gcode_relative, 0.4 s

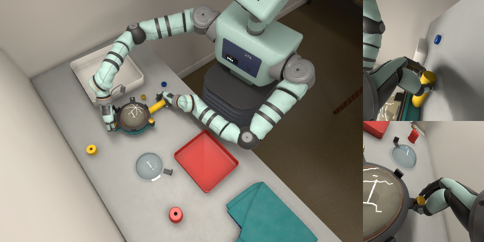R 656 -258 87, -1 -1 -100, 69 73 -1, 23, tips 14 21 105, 18 57 106, 3 56 105. L 406 -215 21, 36 -38 -85, 17 92 -34, 25, tips 15 -19 104, 20 -56 105, 6 -57 105. Base. Camera 810 274 979, -36 -32 -88, -67 74 1

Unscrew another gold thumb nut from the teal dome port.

T1 G91 G1 X-0.2 Y0.9 Z-0.7 A0.1 B0.2 C-45.5 S33.0
T1 M100 (thumb) -0.6 -3.9 0.0
T1 M100 (index) 0.0 5.0 0.1
T1 M100 (middle) 0.6 3.7 0.0
T2 G91 G1 X-0.3 Y-0.2 Z0.1 A0.0 B0.0 C0.0 S10.5
